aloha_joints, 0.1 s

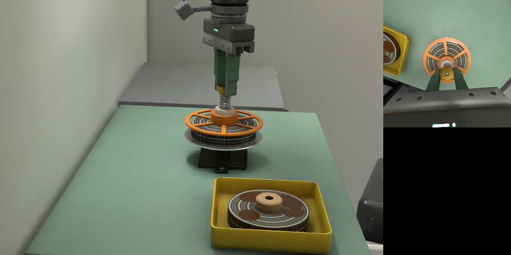R joints -39 18 91 0 70 167, 421 208 149, 0 1 -100, 78 -63 -1, 29. Torso joints 317. Camera 45 1160 441, 40 -85 -34, -90 -43 2
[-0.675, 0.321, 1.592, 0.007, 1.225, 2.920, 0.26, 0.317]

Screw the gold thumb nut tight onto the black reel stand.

[-0.676, 0.322, 1.593, 0.007, 1.224, 2.922, 0.36, 0.317]
